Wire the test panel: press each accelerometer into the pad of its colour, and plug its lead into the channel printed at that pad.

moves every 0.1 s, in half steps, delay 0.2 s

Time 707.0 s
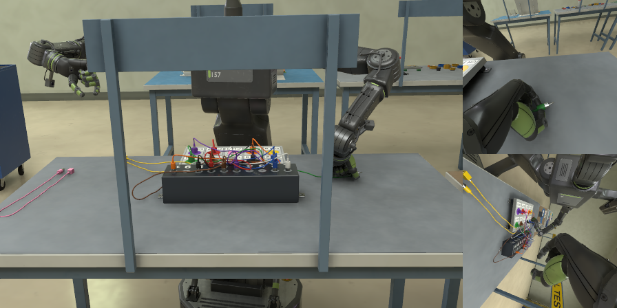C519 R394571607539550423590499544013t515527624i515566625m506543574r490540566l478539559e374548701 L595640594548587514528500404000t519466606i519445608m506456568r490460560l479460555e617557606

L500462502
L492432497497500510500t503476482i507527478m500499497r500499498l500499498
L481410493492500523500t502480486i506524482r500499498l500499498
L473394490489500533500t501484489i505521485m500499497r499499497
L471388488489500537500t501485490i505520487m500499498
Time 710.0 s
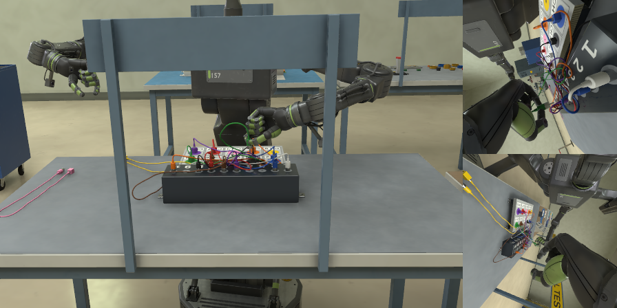C519 R394571607539550423590499544013t515527624i515566625m506543574r490540566l478539559e374548701 L512599558415545472531500405001t519466607i519445609m506454561r490456554l478457550e609566600

L494534496r500500501l501501501e484540501
L494542496e482540501
L496538496e484532501
L500528498e488524501
L502518502e494516502
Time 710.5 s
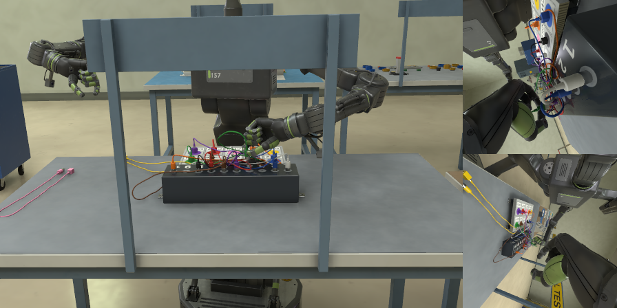C519 R394571607539550423590499544013t515527624i515566625m506543574r490540566l478539559e374548701 L510607556415545472531500405002t518466607i519445609m506454562r490456555l478458550e606573600

L502512502e496514502
L508504503e500512506
L516500505t501486492i504517490m500501501e505510510
L521498508e509506511
L521498510e511508513
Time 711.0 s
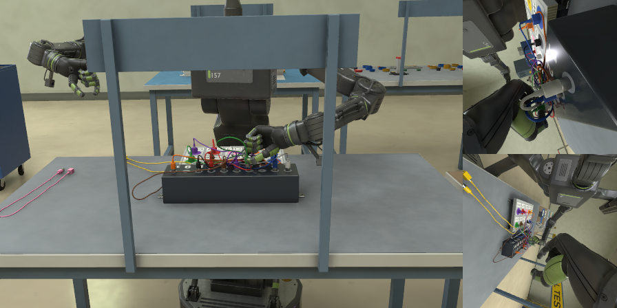C519 R394571607539550423590499544013t515527624i515566625m506543574r490540566l478539559e374548701 L511611556415545472531500405002t518466607i519445609m506454562r490456555l478458550e605578601

L521498510e511506513
L521498508e509504511
L523498508e509506511
L523498508e511506513
L521500508e509506513
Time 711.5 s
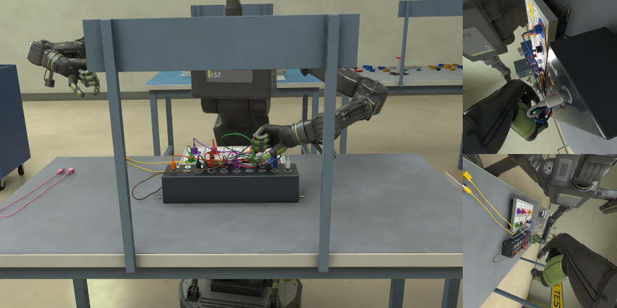C519 R394571607539550423590499544013t515527624i515566625m506543574r490540566l478539559e374548701 L516611558415545472531500405001t518467607i519445609m506455563r490456555l478458550e608579605

L521498508e509504513
L516490507e505506508
L508476503e502504502
L500466500e500496496
L496458498
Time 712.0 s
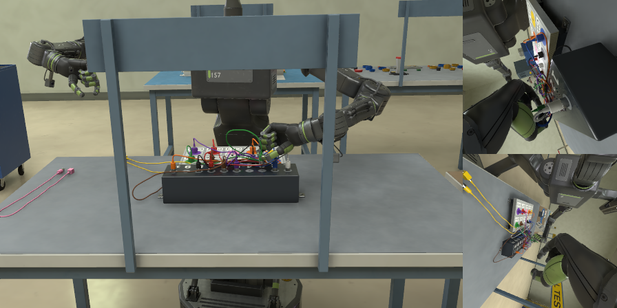C519 R394571607539550423590499544013t515527624i515566625m506543574r490540566l478539559e374548701 L520610559415545472531500405001t518467607i518445609m506455563r490456555l478458550e610580608

L496460498
L496466498
L498478500
hold
hold
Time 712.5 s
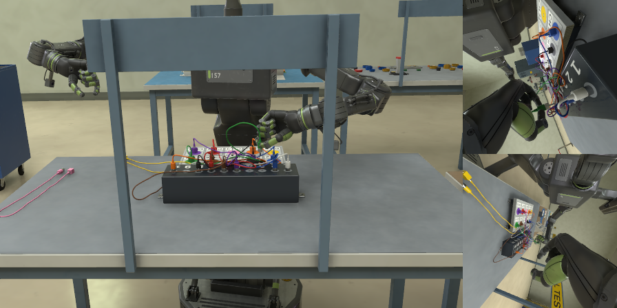C519 R394571607539550423590499544013t515527624i515566625m506543574r490540566l478539559e374548701 L519601558415545472531500405001t518467607i519445609m506455563r490456555l478458550e610579607

L500500502
L490508499502500502500
L476518498504500502500
L468528498504500502500
L470534498504500502500
L482532499
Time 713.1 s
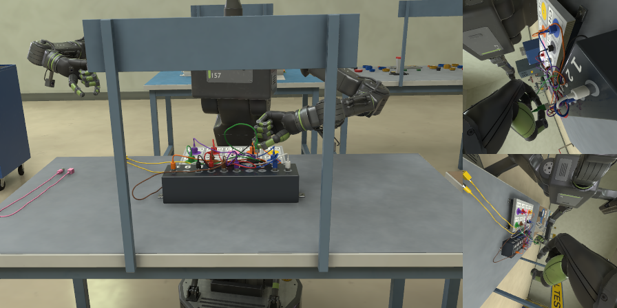C519 R394571607539550423590499544013t515527624i515566625m506543574r490540566l478539559e374548701 L516602558415545473531502405001t518467607i519445609m506455563r490456555l478458550e608580605

L494526500
L502518500
L502512502
L502508502e498498498
L502508502e500496498
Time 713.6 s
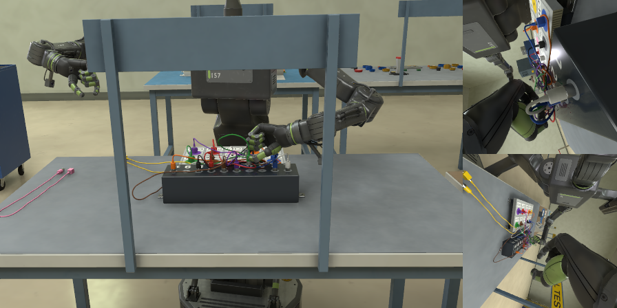C519 R394571607539550423590499544013t515527624i515566625m506543574r490540566l478539559e374548701 L512610557414544473531504405001t518467607i519445609m506455563r490456555l478458550e604585604

L502506500t501484490i504519487
Lt502481488i505521485
L502500502t502478486i506524482
Lt502476483i506526479
Lt503472479i507528475
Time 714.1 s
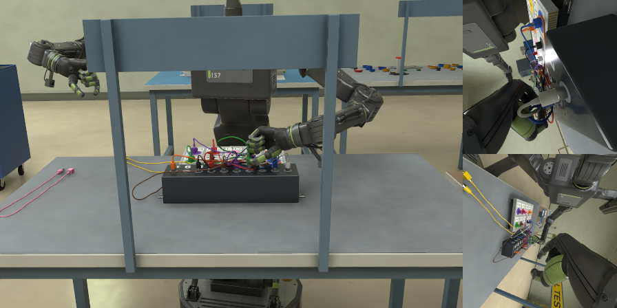C519 R394571607539550423590499544013t515527624i515566625m506543574r490540566l478539559e374548701 L512612557414544473531503405001t518467607i519445609m506455563r490456555l478458550e604584604

L502502502t504471478i508529473
L502504502
L502506502
L502508502
hold
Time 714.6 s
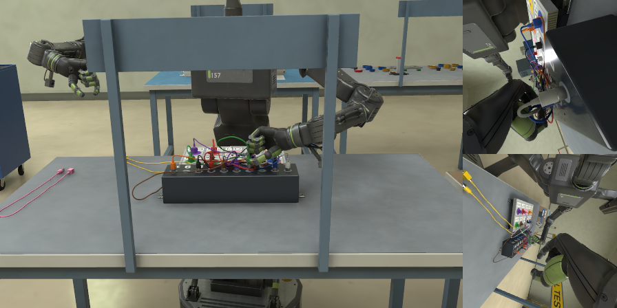C519 R394571607539550423590499544013t515527624i515566625m506543574r490540566l478539559e374548701 L512612557414544473531503405001t518466607i518445609m506455563r490456555l478458550e604584604

hold
hold
L502508504
L502512504
L502514504
L502516504
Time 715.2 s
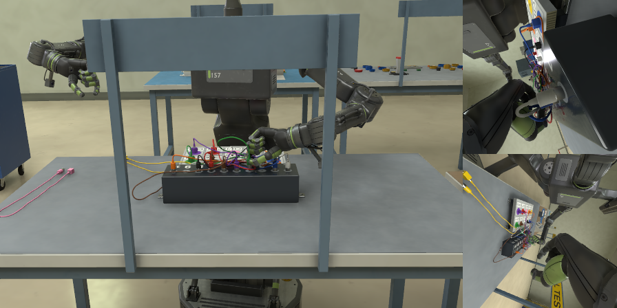C519 R394571607539550423590499544013t515527624i515566625m506543574r490540566l478539559e374548701 L512613557414544473531503405001t518465607i518444609m506455563r490456555l478458550e603585604

L502518502
L502522502
L502524502
L502528502
L502530500
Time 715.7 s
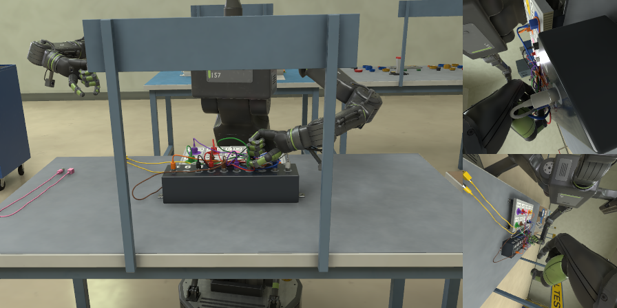C519 R394571607539550423590500544013t515527624i515566625m506543574r490540566l478539559e374548701 L512614557414544473531503405000t517465606i518444609m506455563r490456555l478458550e603585604

L502534500
L502500498500500500500
hold
hold
hold
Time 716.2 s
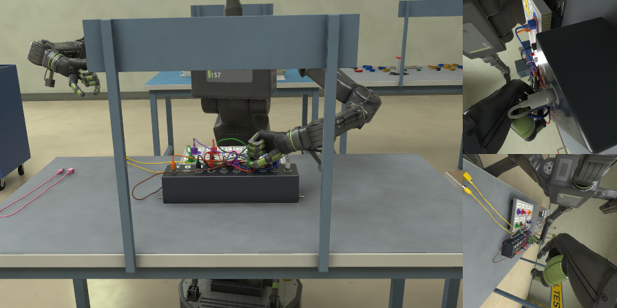C519 R394571607539550423590499544013t515527624i515566625m506543574r490540566l478539559e374548701 L512615557415546473531502405000t517464606i518443609m506455563r490456555l478458550e603585604

hold
hold
L502500504t504473479
L501498508t503478485i506525481m500500502r500501502l500501501
L501496508t501491496i502509493m500501507r500502506l501502505
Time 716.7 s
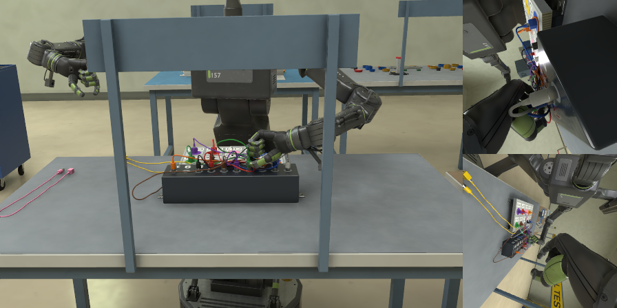C519 R394571607539550423590499544013t515527624i515566625m506543574r490540566l478539559e374548701 L512615557415545473531502405000t518464606i518443609m506455563r490456555l478458550e603585604

L501494508t500504500i500495498m500501507r500503508
L500486506t500506501i499492499r500501504l501502507
L500478504498500502500t500507500i499491499m500500502r500500502
L500476504496500500500i499494500m500500502r500500502l500500504
L500476502i500499500m500500504
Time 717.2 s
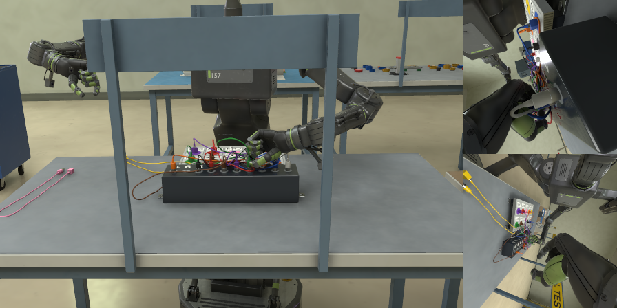C519 R394571606539550423590499544013t515527624i515566625m506543574r490540566l478539559e374548701 L512613557415545473531502405005t518468606i518440607m506456570r490459562l479461556e603585604

L500484500498500500500t500499500r500500502
Lr500500502
hold
Lr500501501
Lt500496500i501505500
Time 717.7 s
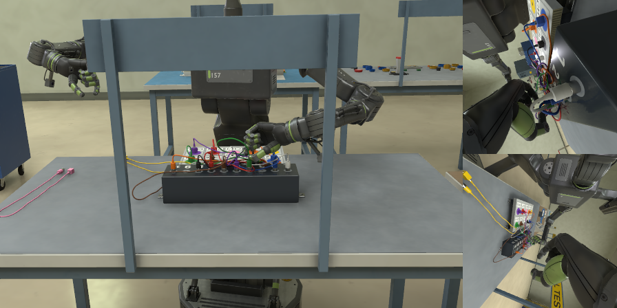C519 R394571607539550423590499544013t515527624i515566625m506543574r490540566l478539559e374548701 L511609557415545472531500405011t518472607i518435608m506456574r490459565l479461560e604584604

hold
Lt500496500i500505500
L504500502t500497500i500505500
L504502502i500505501
L502502500t500498499i501505500
Lt500497500i501505500
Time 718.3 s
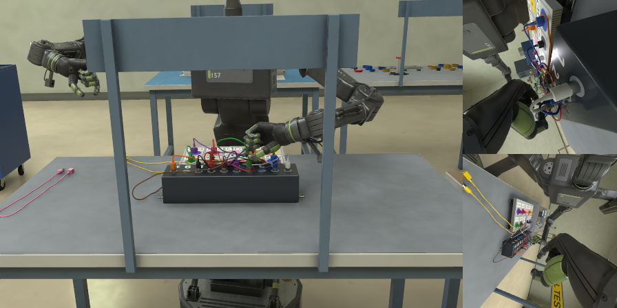C519 R394571607539550423590499544013t515527624i515566625m506543574r490540566l478539559e374548701 L511609558415545472531500405004t518467607i518440608m506456574r490460566l479461560e604584604

L502502502t500497500i501505499
L502504502t500497500
L502508502t500501500i500501500
L502514500t501496497i501505497m500500499r500500499l500500499
L502518500t502491495i502510494m500500497r500500497l501500497
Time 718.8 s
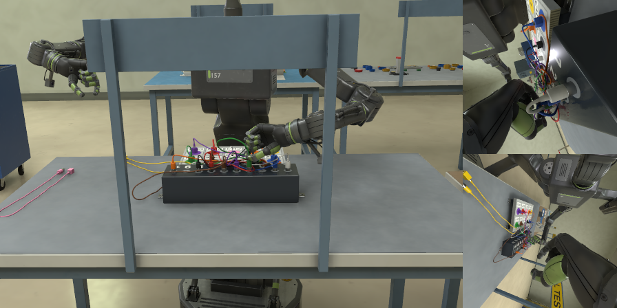C519 R394571607539550423590499544013t515527624i515566625m506543574r490540566l478539559e374548701 L511610557415544472531500405000t517464607i519447608m507456574r490460566l479461560e604584604

L504520500t502487493i502512492
L506524500m500500497r500500497e500500500
L506528498m500500497r500500497l501500497
Li502511494m500500497
Lm500500497r500500497
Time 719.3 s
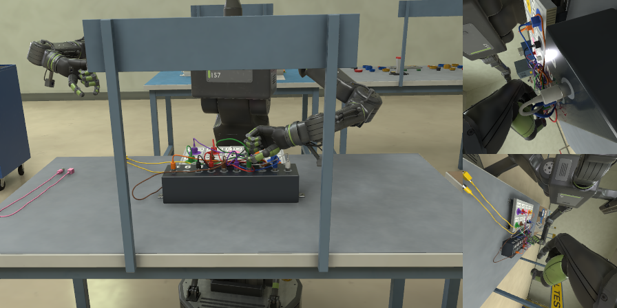C519 R394571607539550423590499544013t515527624i515566625m506543574r490540566l478539559e374548701 L511611557414543472531500405000t517463605i519449607m507456571r490460563l479461557e603585604

Lm500500497r500500497l500500498
hold
Lm500500497r500499498l500500498
L508530501
L508532501
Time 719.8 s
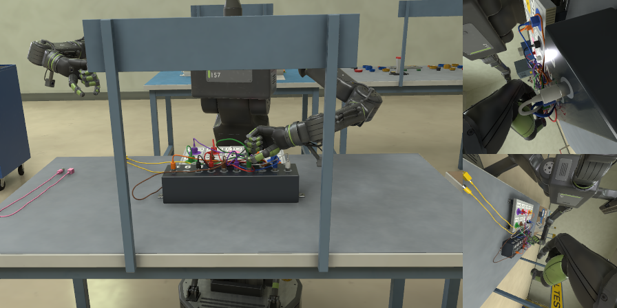C519 R394571607539550423590500544013t515527624i515566625m506543574r490540566l478539559e374548701 L511612557414543472531500405000t517463605i519448606m507456566r490460559l479461554e603584604

L510534503m500499498r499499499l500499499
hold
hold
L510536501r500499499l500499499
L510538501
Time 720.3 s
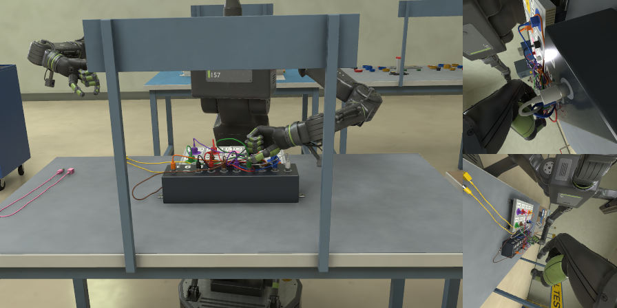C519 R394571607539550423590500544013t515527624i515566625m506543574r490540566l478539559e374548701 L511612557414543472531499405000t517463605i519448607m507456563r490459557l479460552e603584604

L508540503
hold
L510540501
hold
hold
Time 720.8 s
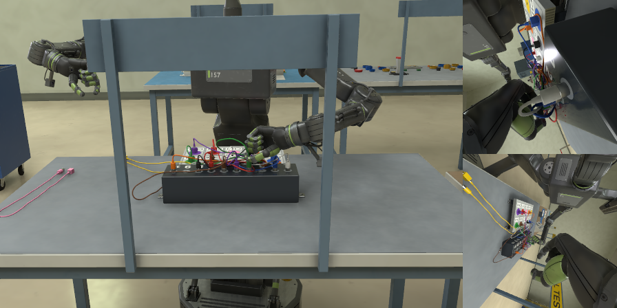C519 R394571607539550422590500544013t515527624i515566625m506543574r490540566l478539559e374548701 L511612557414543472531499405000t517463605i519448606m507455563r490458556l478459551e603585604

L510520503r500499499
L510504505t502493497i501505497m500500502r500500501l500500501
L506500502t501502500i499494500m500501507r500501504l500501503
L506500502t500508501i498487501m499500507r500502509l501502507
L508490507t500510502i498486501m499501509l501501504
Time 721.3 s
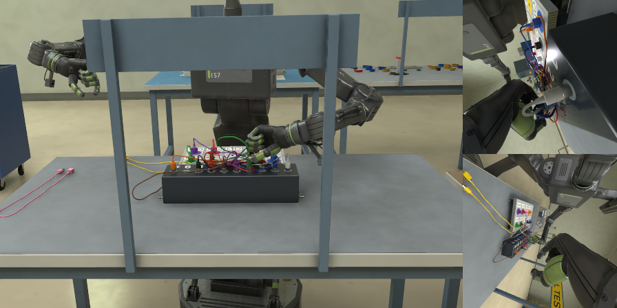C519 R394571607539550423590499544013t515527624i515566625m506543574r490540566l478539559e374548701 L511611558415545472531500405000t517463606i519448607m507455564r490458557l478459552e604584604

L511478509t500509502i498488501
L516472507t500503500i499496500r500500502l500500502
L516472507i500501500l500501503
L513472509i500502500r500500501
L513472515
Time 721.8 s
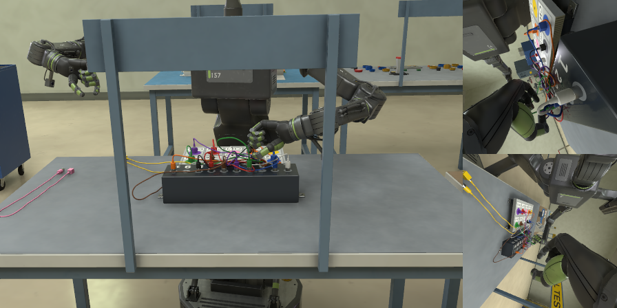C519 R394571607539550423590499545013t515527624i515566625m506543574r490540566l478539559e374548701 L514607559415545472531500405013t517473607i517433608m506457574r490460565l479460557e606583605

L514470527
L513470539e533476519
L511474537e529478518
L510480529
L505488514
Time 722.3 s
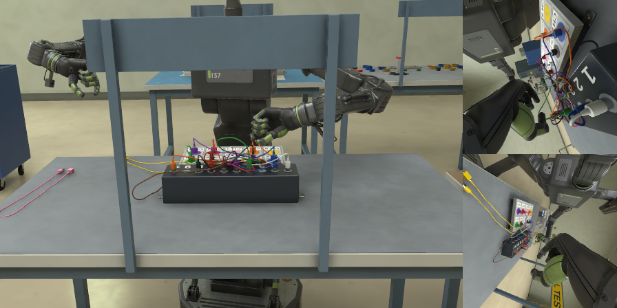C519 R394571607539550423590499544013t515527624i515566625m506543574r490540566l478539559e374548701 L517600565415545472531500405012t517472606i517434608m506457574r490460566l478461559e612578608

hold
hold
L502498502
L502498502
L504502494502496494500
